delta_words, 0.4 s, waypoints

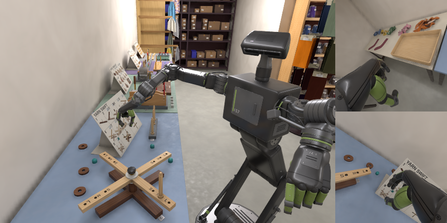R -210 540 1008, -1 100 -1, -99 -1 13, 28, tips 14 25 124, 24 68 125, 7 69 126, -10 41 66, -21 39 60. L 292 399 372, 0 100 0, 57 0 82, 38, tips 15 -11 114, 15 -83 115, 6 -43 74, -10 -40 66, -21 -39 59. Base. Camera 772, 1 42 91, 100 -1 0

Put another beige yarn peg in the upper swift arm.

R right 14 down 15 away 164 tipaway 1 cw 9t500500500i500500500m500500500r500500500l501500499 L away 1 open 1t500500500i500500500m500500499r500501500l500500500 B500500500
